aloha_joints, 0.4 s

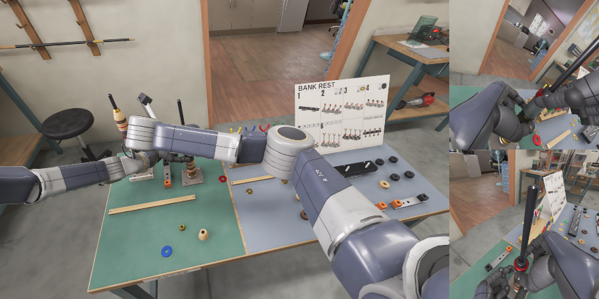R joints -5 79 -81 64 30 -106 145, 614 4 190, 49 14 -86, 27 -96 0, 14, tips 13 27 123, 15 67 125, 6 44 63, -10 43 56, -22 42 51. L joints 24 86 -136 59 54 36 120, 619 10 128, -15 -92 -37, -99 16 0, 14, tips 16 -26 124, 16 -65 126, 6 -45 63, -10 -43 56, -22 -42 50. Torso joints 584. Base. Head -12 45. Camera 114 -17 645, 69 -15 -71, -21 -98 0
[0.418, 1.494, -2.365, 1.029, 0.936, 0.630, 2.093, 0.15, 0.016, -0.026, 0.124, 0.016, -0.065, 0.126, 0.006, -0.045, 0.063, -0.010, -0.043, 0.056, -0.022, -0.042, 0.050, -0.089, 1.375, -1.412, 1.124, 0.527, -1.846, 2.535, 0.15, 0.013, 0.027, 0.123, 0.015, 0.067, 0.125, 0.006, 0.044, 0.063, -0.010, 0.043, 0.056, -0.022, 0.042, 0.051, 0.584, 0.000, 0.000, 0.000, -0.208, 0.787]

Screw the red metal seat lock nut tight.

[0.419, 1.493, -2.365, 1.031, 0.936, 0.629, 2.092, 0.00, 0.017, -0.041, 0.120, 0.018, -0.049, 0.121, 0.006, -0.045, 0.063, -0.010, -0.043, 0.055, -0.022, -0.042, 0.050, -0.028, 1.368, -1.420, 1.205, 0.523, -1.790, 2.464, 0.16, 0.013, 0.025, 0.123, 0.015, 0.068, 0.125, 0.006, 0.045, 0.063, -0.010, 0.043, 0.056, -0.021, 0.041, 0.052, 0.584, 0.000, 0.000, 0.000, -0.208, 0.787]
